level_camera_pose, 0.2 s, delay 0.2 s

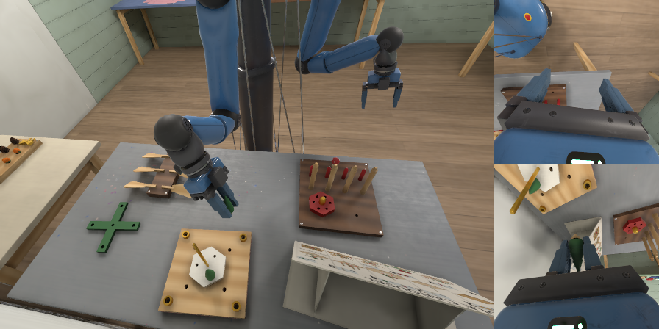R -86 493 288, 41 86 -31, 40 14 91, 27. L 459 548 744, 15 98 -13, 94 -18 -30, 94. Base. Camera 721, -6 76 65, 100 8 0
R479623322541586469540514591027 L615637436515598487594482470094 B500500500

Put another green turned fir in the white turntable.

R459620305537587467543515589000
